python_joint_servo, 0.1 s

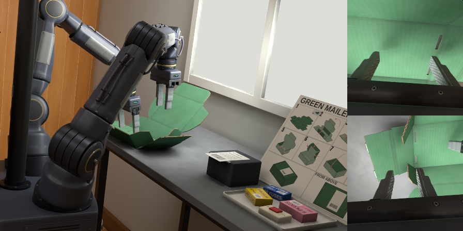R joints -34 39 13 67 -25 86 43, 464 55 165, 8 1 -100, -9 100 1, 39. L joints -9 13 -6 110 -26 49 22, 440 235 35, 19 0 -98, -9 100 -1, 88. Torso joints 349. Base. Camera -486 -1507 524, 53 82 -21, 85 -51 13
right.servo_j([-0.591, 0.679, 0.231, 1.165, -0.439, 1.509, 0.751])
right.gripper.move(0.039)
left.servo_j([-0.159, 0.229, -0.106, 1.928, -0.448, 0.855, 0.385])
left.gripper.move(0.088)
torso.move(0.349)
base.move(0.000, 0.000, 0.000)

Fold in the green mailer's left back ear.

right.servo_j([-0.647, 0.708, 0.226, 1.170, -0.461, 1.468, 0.811])
right.gripper.move(0.072)
left.servo_j([-0.135, 0.161, -0.094, 1.832, -0.366, 1.006, 0.283])
